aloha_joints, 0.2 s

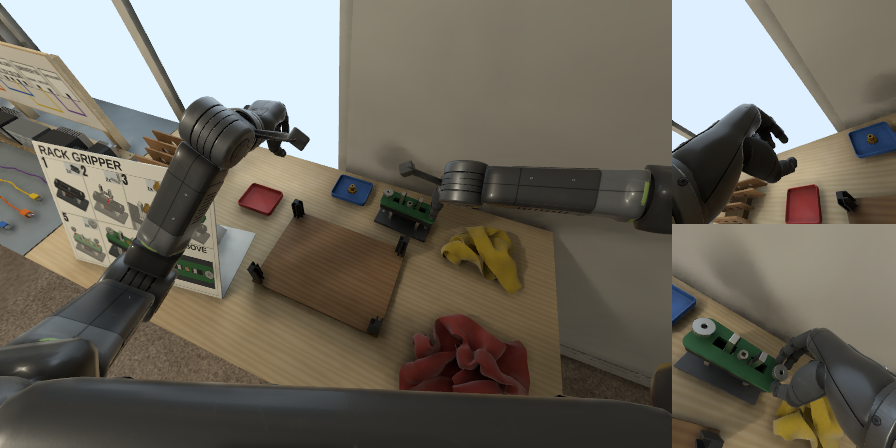R joints 87 48 -109 112 40 -76 104, 479 -232 100, 0 1 -100, 90 -44 0, 25, tips 15 27 124, 24 67 125, 6 66 125, -9 40 58, -21 40 53. L joints 40 23 -29 120 15 -88 33, 522 130 257, 35 -7 -93, -93 11 -36, 13, tips 15 -27 124, 15 -66 125, 6 -44 74, -10 -40 66, -21 -39 60. Torso joints 343. Base. Head 2 55. Camera 69 2 623, 56 2 -83, 4 -100 0
[0.689, 0.409, -0.508, 2.101, 0.268, -1.538, 0.578, 0.14, 0.015, -0.027, 0.124, 0.015, -0.066, 0.125, 0.006, -0.044, 0.074, -0.010, -0.040, 0.066, -0.021, -0.039, 0.060, 1.513, 0.834, -1.907, 1.954, 0.706, -1.325, 1.822, 0.26, 0.015, 0.027, 0.124, 0.024, 0.067, 0.125, 0.006, 0.066, 0.125, -0.009, 0.040, 0.058, -0.021, 0.040, 0.053, 0.343, 0.000, 0.000, 0.000, 0.036, 0.961]

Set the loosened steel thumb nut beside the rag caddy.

[0.689, 0.409, -0.507, 2.101, 0.268, -1.536, 0.578, 0.14, 0.015, -0.027, 0.124, 0.015, -0.067, 0.125, 0.006, -0.044, 0.073, -0.010, -0.040, 0.066, -0.021, -0.039, 0.060, 1.471, 0.677, -1.834, 1.819, 0.861, -1.645, 2.199, 0.27, 0.015, 0.026, 0.124, 0.024, 0.066, 0.125, 0.006, 0.067, 0.125, -0.009, 0.040, 0.062, -0.021, 0.040, 0.055, 0.343, 0.000, 0.000, 0.000, 0.036, 0.961]
